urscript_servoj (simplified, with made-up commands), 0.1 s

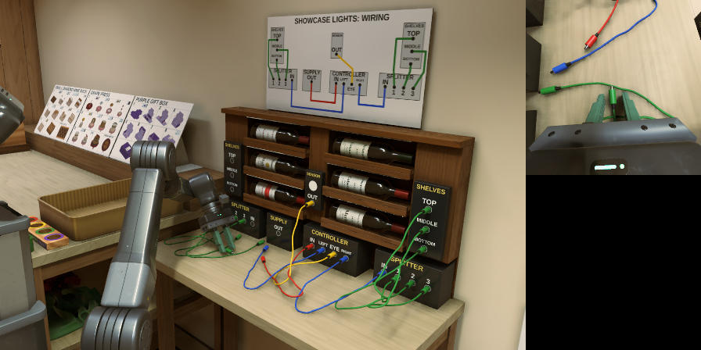R joints -39 50 61 -24 90 135, 579 234 797, -1 -53 -85, -100 2 0, 30. Torso joints 250. Base. Camera -347 -797 1414, 70 66 -26, 69 -72 1
servoj([-0.6883, 0.8800, 1.0703, -0.4140, 1.5786, 2.3609])
rq_move(184)
set_torso([0.250])
set_base([0.000, 0.000, 0.0000])

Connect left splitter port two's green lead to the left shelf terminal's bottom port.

servoj([-0.6871, 0.8834, 1.0640, -0.4114, 1.5858, 2.3657])
rq_move(254)
set_base([0.000, 0.000, -0.0001])
